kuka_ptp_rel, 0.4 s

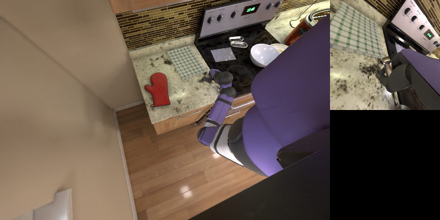R joints 140 5 109 -38 -69 22, -305 -400 979, -5 -9 -99, -51 -85 11, 0, tips 18 46 118, 24 55 121, 5 41 120, -8 29 64, -17 31 56. Torso joints 479. Base. Camera 179 -52 1657, -13 -34 -93, -93 37 0

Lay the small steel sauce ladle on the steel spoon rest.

PTP_REL {A1 -4.97, A2 -1.81, A3 -3.22, A4 16.83, A5 2.50, A6 -10.91}
SET_thumb({thumb_x -0.5, thumb_y -1.2, thumb_z 0.0})
SET_index({index_x 0.7, index_y 1.0, index_z -0.1})
SET_middle({middle_x 0.6, middle_y 5.4, middle_z 0.4})
